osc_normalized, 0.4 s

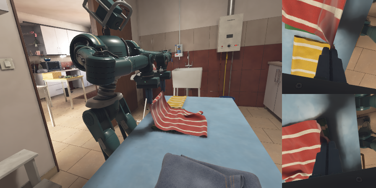R 324 -118 948, 3 1 -100, -100 0 -3, 2. L 329 132 948, 4 1 -100, -100 -1 -4, 2. Base. Camera 574 -763 1172, -40 88 -25, 91 40 -8

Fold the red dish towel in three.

[0.060, 0.003, -0.123, -0.007, 0.229, 0.000, 1.00, 0.060, -0.002, -0.128, 0.002, 0.244, 0.000, 1.00, 0.000, 0.000, 0.000]
